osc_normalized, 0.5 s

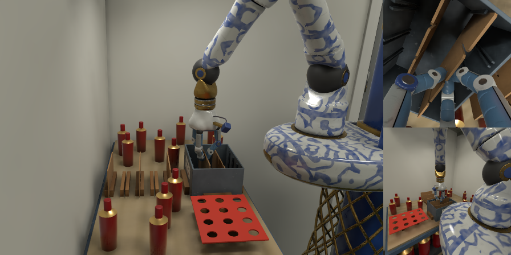R 409 -5 109, -3 -3 -100, 100 1 -3, 0, tips 0 -9 146, 6 4 146, -5 4 146. Base. Camera 583 880 485, -14 -94 -31, -99 14 4

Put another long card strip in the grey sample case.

[0.002, 0.003, -0.093, -0.011, -0.005, -0.003, 0.89, 0.000, -0.009, 0.008, 0.016, 0.009, 0.013, -0.009, 0.010, 0.011, 0.000, 0.000, 0.000]
